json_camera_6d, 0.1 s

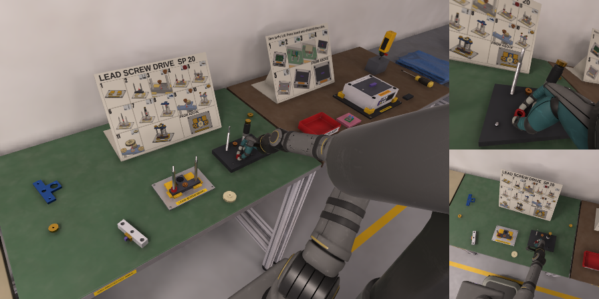R 53 22 1128, -54 67 52, -12 -67 74, 7, tips 13 26 104, 13 54 105, 6 37 58. Base. Camera 788, 9 -74 -66
{"arm": {"position": [0.053, 0.022, 1.128], "rotation": [-0.835, -0.336, -0.435, -0.116, -0.666, 0.737], "gripper": 0.007, "thumb": [0.013, 0.026, 0.104], "index": [0.013, 0.054, 0.105], "middle": [0.006, 0.037, 0.058]}, "base": [0.000, 0.000, 0.000]}

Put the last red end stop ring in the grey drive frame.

{"arm": {"position": [0.053, 0.011, 1.117], "rotation": [-0.834, -0.329, -0.443, -0.129, -0.665, 0.735], "gripper": 0.000, "thumb": [0.013, 0.029, 0.103], "index": [0.014, 0.051, 0.104], "middle": [0.005, 0.037, 0.057]}, "base": [0.000, 0.000, 0.000]}
